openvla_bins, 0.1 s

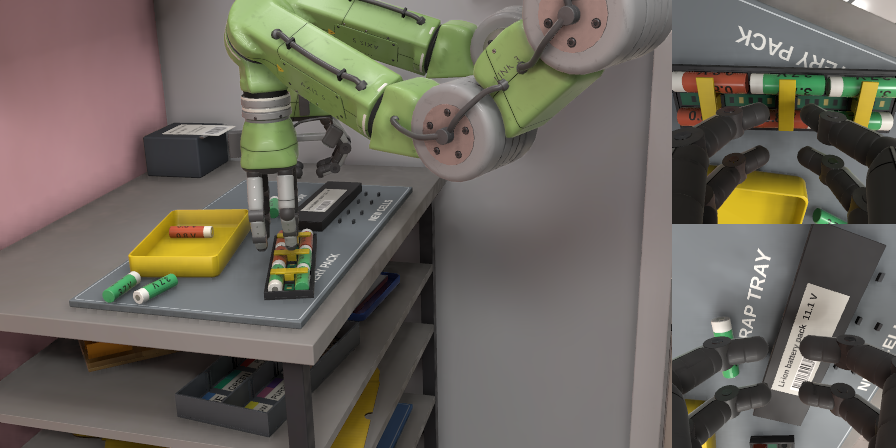R -39 -73 1344, 5 95 32, 100 -5 -1, 19, tips 19 -17 130, 18 18 130, -18 18 131, -18 -17 130. L -75 12 1118, 6 94 32, 0 32 -95, 22, tips 19 19 147, 18 -19 147, -18 -19 146, -18 19 147. Base. Camera 425, -5 -95 -32

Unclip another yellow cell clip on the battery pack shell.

128 128 128 128 128 128 39 128 128 128 128 128 128 128 128 128 128 128 128 128 130 129 128 128 128 45 128 128 128 128 128 128 128 128 128 128 128 128 128 128 128
